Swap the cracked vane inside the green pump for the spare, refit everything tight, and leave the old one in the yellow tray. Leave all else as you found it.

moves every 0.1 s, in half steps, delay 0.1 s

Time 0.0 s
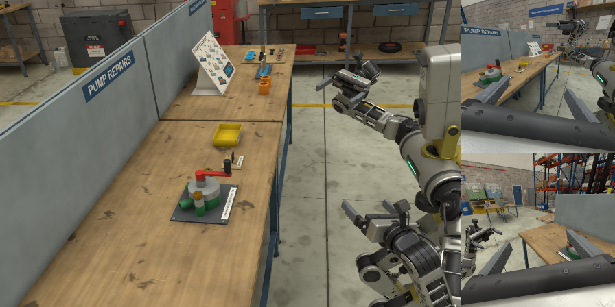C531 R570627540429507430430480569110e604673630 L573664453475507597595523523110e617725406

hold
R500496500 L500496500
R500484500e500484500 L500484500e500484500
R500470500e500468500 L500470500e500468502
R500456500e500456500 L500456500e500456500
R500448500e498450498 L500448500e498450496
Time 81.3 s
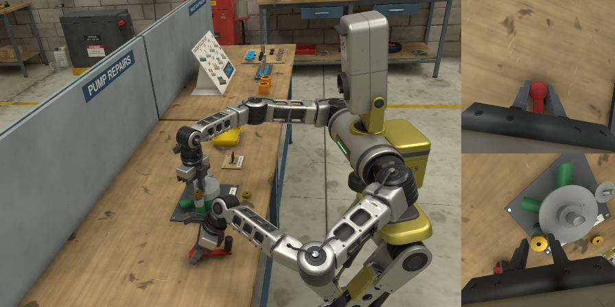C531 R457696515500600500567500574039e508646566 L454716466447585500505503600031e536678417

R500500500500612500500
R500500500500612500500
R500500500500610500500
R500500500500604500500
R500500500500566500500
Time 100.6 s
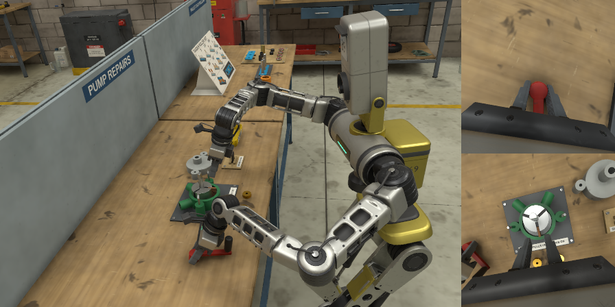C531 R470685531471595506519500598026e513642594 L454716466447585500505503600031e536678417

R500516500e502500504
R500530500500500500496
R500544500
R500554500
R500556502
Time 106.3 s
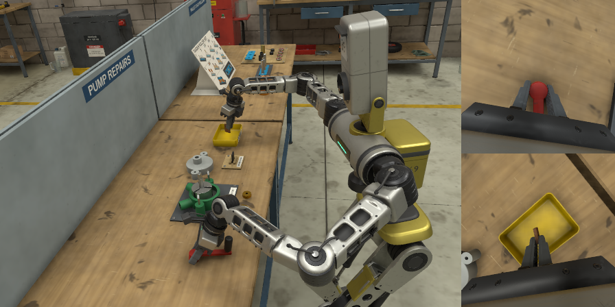C531 R482705648477596519562500578005e566656642 L454716466447585500505503600031e536678417

R500528500
R500520500
R500512500
hold
hold
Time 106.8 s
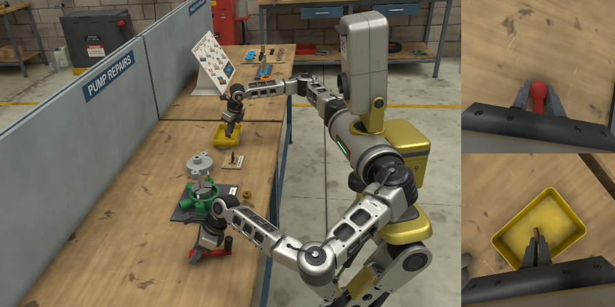C531 R482710648477596519562500578005e567657642 L454716466447585500505503600031e536678417

hold
R500498500500500500521
hold
R500500500
hold
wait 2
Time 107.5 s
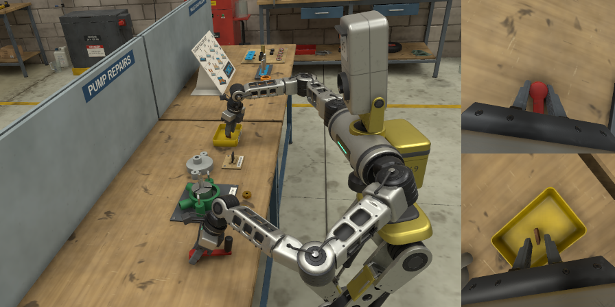C531 R482710648477596519562500578026e567657642 L454716466447585500505503600031e536678417

R500484500
R502466498498504500500
R501456492496512500500
R501458484494522498500
R502462468492528497500
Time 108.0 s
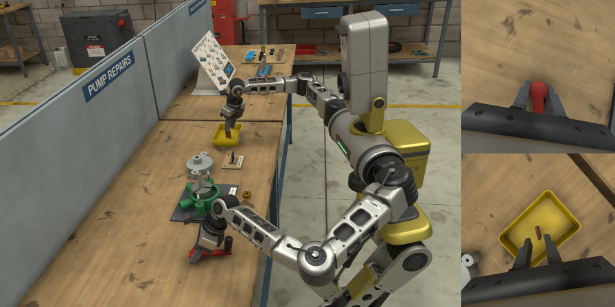C531 R482702646479596518569501572026e565656641 L454716466447585500505503600031e536678417

R503468456492532495500
R504476452492534495500
R504486452490534495500
R504492450490532497500
R504494446490534497500
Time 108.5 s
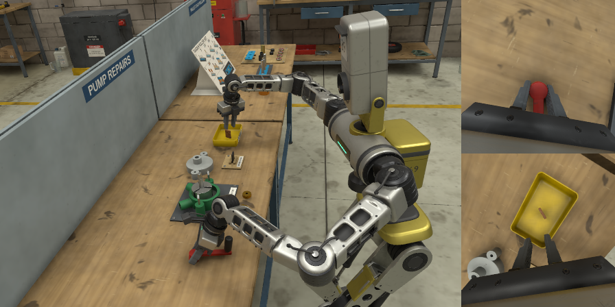C531 R483697635487598515586504551026e561655640 L454716466447585500505503600031e536678417

R504496440490534495500
R503500436490534495500
R503502432490534497500
R503502428490534497500
R503500428490534495500
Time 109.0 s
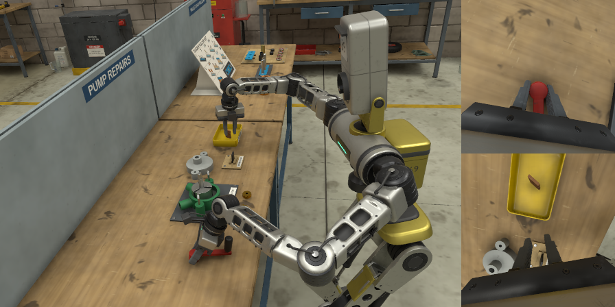C531 R484696618494599510598504521026e554655638 L454716466447585500505503600031e536678417

R503502428490534495500e473492486
R503502432490532495500
R503500436492530497500
R504500446492526497500
R503500456494520498500
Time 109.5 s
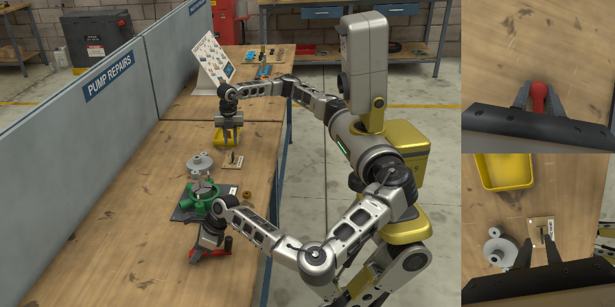C531 R485696600499600503600501491026e547654635 L454716466447585500505503600031e536678417

R500502468496514498500
R499502480496510500500
R501500492
hold
hold
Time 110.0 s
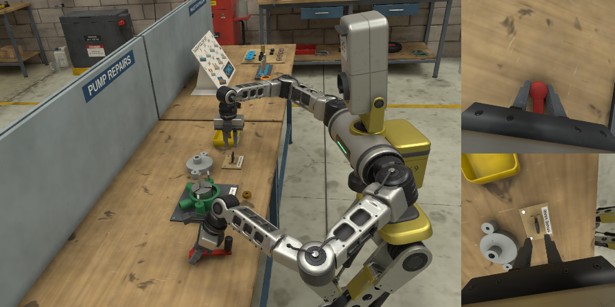C531 R485696594500600500598500481026e544654633 L454716466447585500505503600031e536678417

R500516500500500500495
R500534498500500500493
R502548500
R502550500500502500500
R500544500
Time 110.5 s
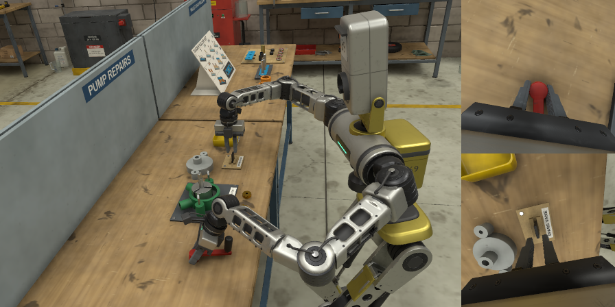C531 R485705594500600500598500480019e545656634 L454716466447585500505503600031e536678417

R500534500
R500520500
hold
hold
R500500500500500500481
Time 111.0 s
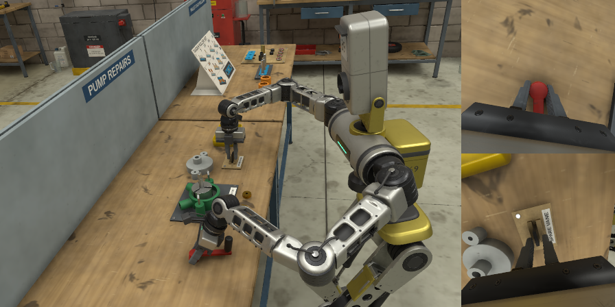C531 R485710594500600500598500480019e545657634 L454716466447585500505503600031e536678417

hold
hold
hold
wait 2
R500484500500498500500
R500468500500496500500
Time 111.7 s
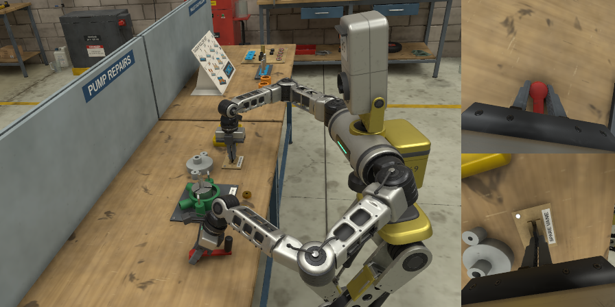C531 R485710594500600500598500480005e545657634 L454716466447585500505503600031e536678417

R500460498500490500500
R498458494500482500500
R497454486500474500500
R494450477500468500500
R492454467502466500500e471480480
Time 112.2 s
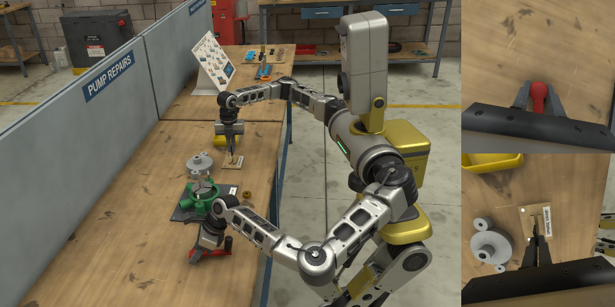C531 R485698591500600500600500496005e543654632 L454716466447585500505503600031e536678417

R491460457500464500500e470476478
R491468457500464500500e468484476
R491478459500466500500
R491484457500466500500
R489486453500464500500
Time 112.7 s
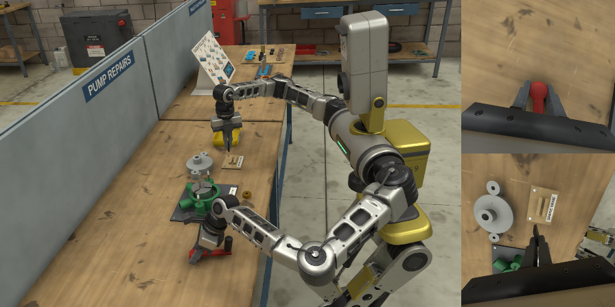C531 R482690582500600500597500526005e536651627 L454716466447585500505503600031e536678417

R488488449500464500500
R488490445500466500500
R486492441500466500500
R486494439498464500500
R485496435498464502500
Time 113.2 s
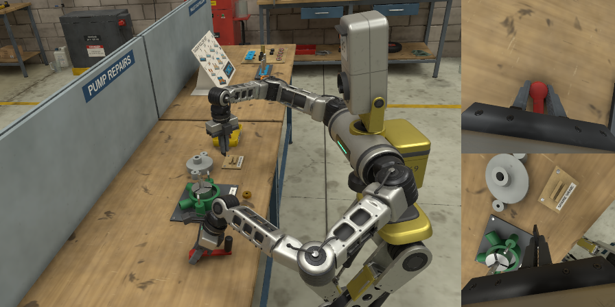C531 R479687566500600500581499559005e525649616 L454716466447585500505503600031e536678417

R485498433500464502500
R485498431500464500500
R485498431500466500500
R485498433500466500500
R485498435500464502500
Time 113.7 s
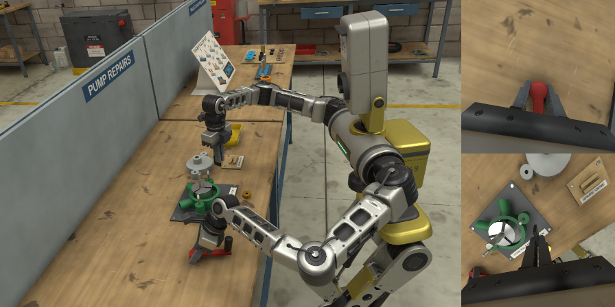C531 R474686547500600500557500582005e516648602 L454716466447585500505503600031e536678417

R486500439500464502500
R490504445498466500500
R491512455498470500500
R491518465500474500500
R494524477500478500500
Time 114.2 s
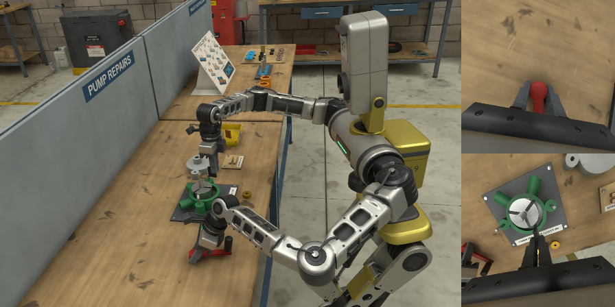C531 R471687534500600500531500595005e512648592 L454716466447585500505503600031e536678417

R497524488500484500500
R500524496
R500524500
R500516502
hold
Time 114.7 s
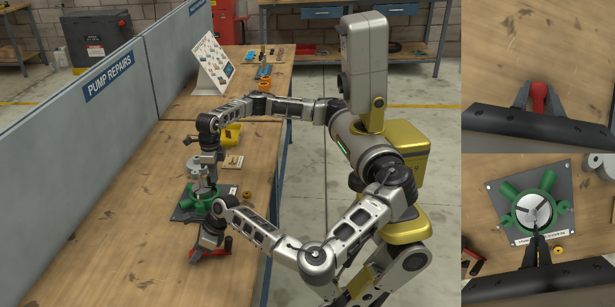C531 R471694530500600500520500598005e510651589 L454716466447585500505503600031e536678417

hold
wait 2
R500502500
R500506500
R502510500
R502512500
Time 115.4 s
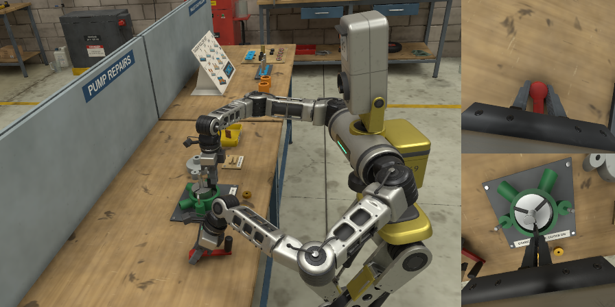C531 R471695531500600500520500598005e511651590 L454716466447585500505503600031e536678417

R500512500
R500510500
R500510500
R498512500
R498512500
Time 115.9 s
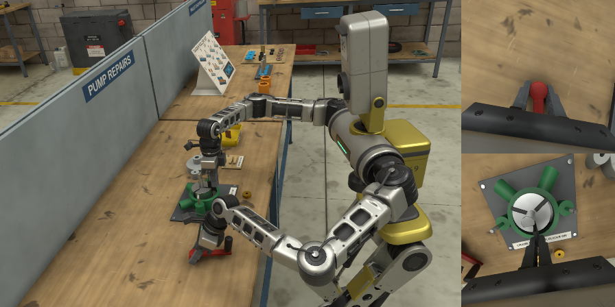C531 R471698531500600500520500598005e511653590 L454716466447585500505503600031e536678417

R500510500
R500510500
R500512500
R500512500
R500512500
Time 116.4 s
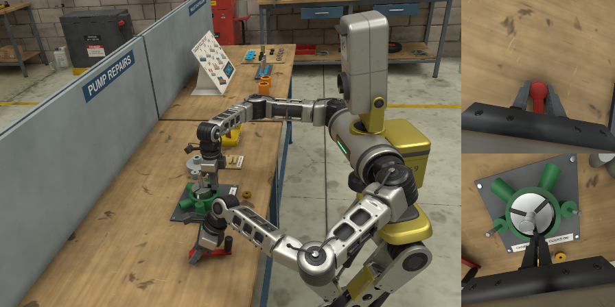C531 R471701531500600500520500598005e510654590 L454716466447585500505503600031e536678417

R500512500
R500510500
R500510500
R500512500
R500512500
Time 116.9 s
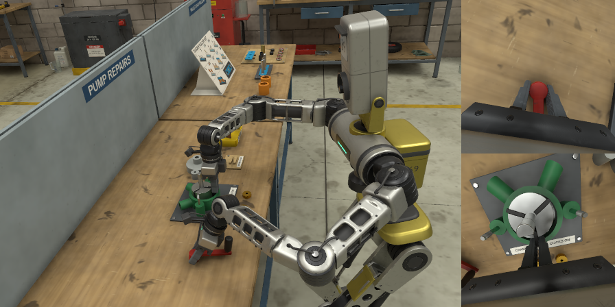C531 R470704531500600500520500598005e511656590 L454716466447585500505503600031e536678417

hold
R500504500500498500500
hold
R500504500500500500500
hold
R500500500
hold
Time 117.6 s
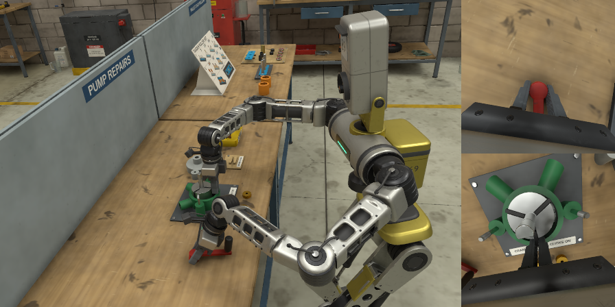C531 R470705531500600500519500598005e511656590 L454716466447585500505503600031e536678417

hold
hold
R500500500500500500514
hold
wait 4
R500484500
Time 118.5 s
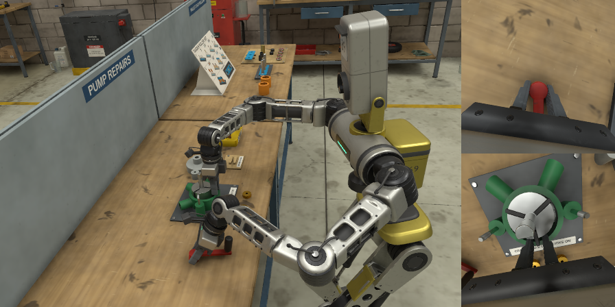C531 R470705531500600500519500598019e511656590 L454716466447585500505503600031e536678417

R500466500500500500503
R500446502500498502500
R498432506500496506504
R495418518501492508500
R492412529501490510505
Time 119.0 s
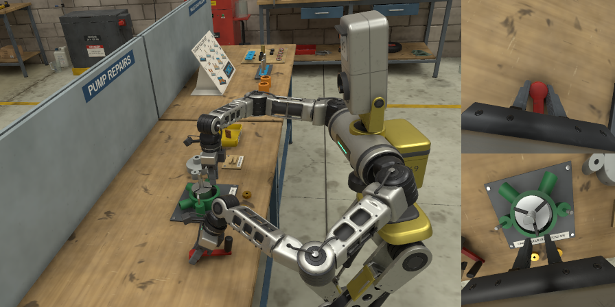C531 R470689532496600500516500599026e511649591 L454716466447585500505503600031e536678417

R484416549499490512500
R481428567499490512504
R478446581501490510500
R475464588501490510504
R475480596501492510500
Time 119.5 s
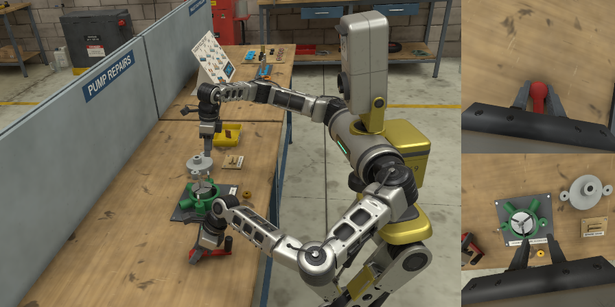C531 R465672551486599499506501600039e517642603 L454716466447585500505503600031e536678417

R475490598501492510504
R475500598501492510500
R475510598501492510505
R475524596501490512500
R475536588501490512504
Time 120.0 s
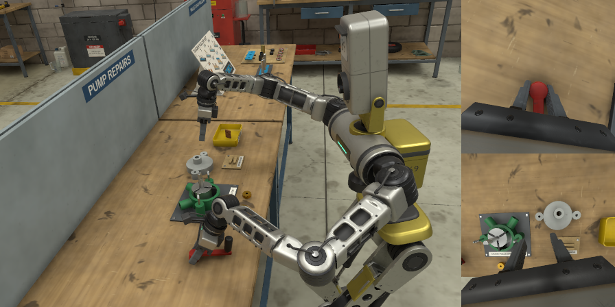C531 R459672575478597499499501600048e524645614 L454716466447585500505503600031e536678417

R478552575499490510500
R484562561499492510500
R489564539501494508500
R494558522501494508503
R497546508
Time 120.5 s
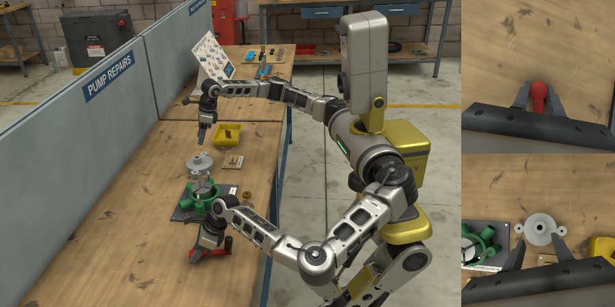C531 R455689592468595497491500600055e534654626 L454716466447585500505503600031e536678417

R500532502500498504500
R500516500
R500504500
hold
hold
R494514500
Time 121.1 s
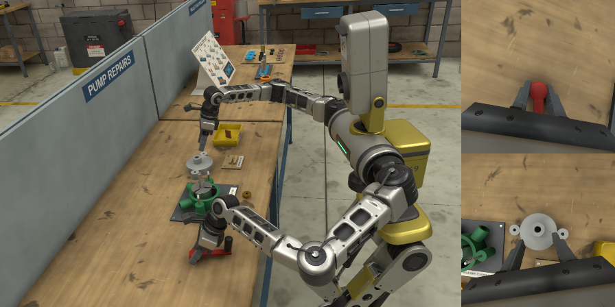C531 R454693592467594497490500599055e535655627 L454716466447585500505503600031e536678417

R490528499500500500496
R486542497
R484546497e490508493
R482548499e489504491
R484542499e491512491
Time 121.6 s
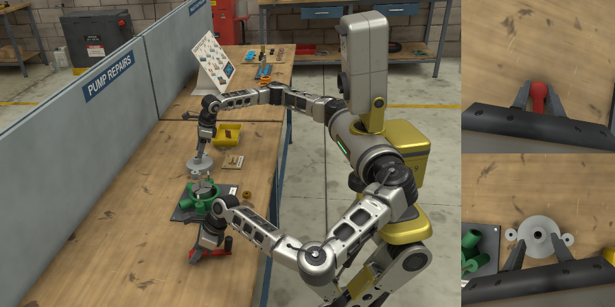C531 R451703591467594497490500599051e533657625 L454716466447585500505503600031e536678417

R488536497e491516491
R490526499500500500500e492508493
R496514500
hold
hold
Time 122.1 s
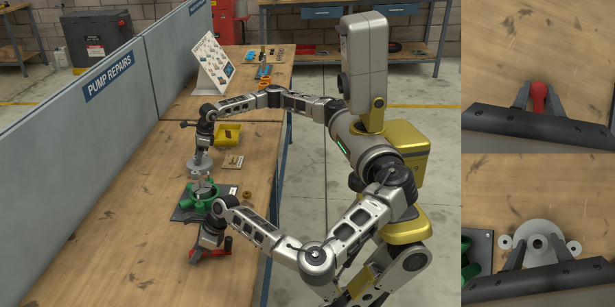C531 R449710591467594497490500599051e532659624 L454716466447585500505503600031e536678417

R500500502500500500460
R500500500500500500460
R500500500500500500460
R500500500500500500490
R500500500500500500490
R500500500500500500490
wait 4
R500482500
R500460498
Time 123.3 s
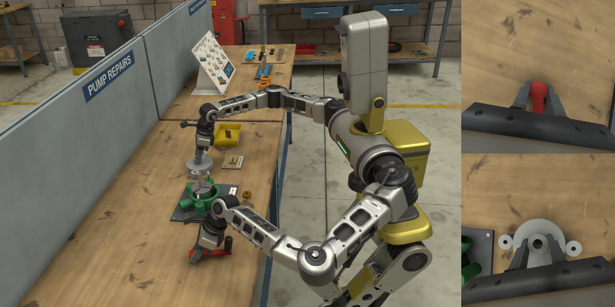C531 R449709591467594497490500599035e532659624 L454716466447585500505503600031e536678417

R498434494
R501420488
R504408476
R507404460
R510410443
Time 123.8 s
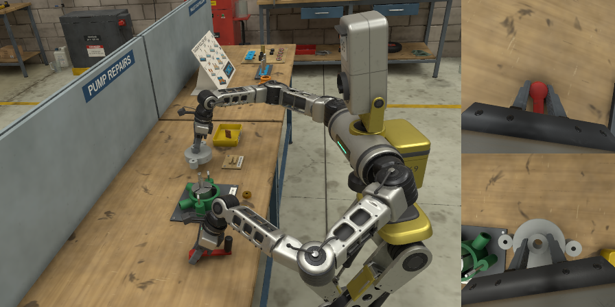C531 R449690588467594496490500599035e529652621 L454716466447585500505503600031e536678417

R512424425
R515442411
R517458401
R518472397
R518482395
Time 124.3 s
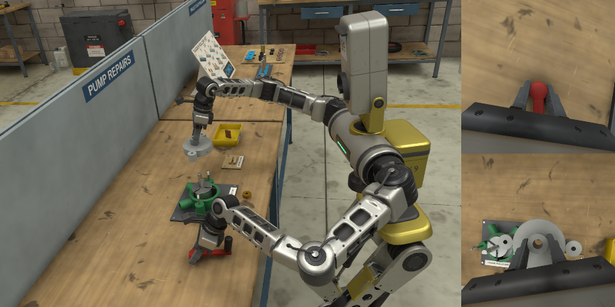C531 R452675568467594497490500599035e523647613 L454716466447585500505503600031e536678417

R518486393e470480444
R518488395e472478440
R517496405
R514510421
R508526450
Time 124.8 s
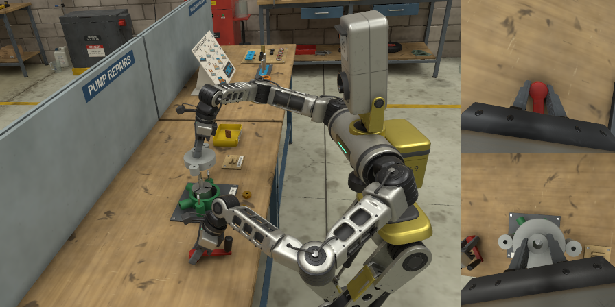C531 R457672538467594497490500599035e514642595 L454716466447585500505503600031e536678417

R504538478
R502538494
R502530500
R500516500
hold
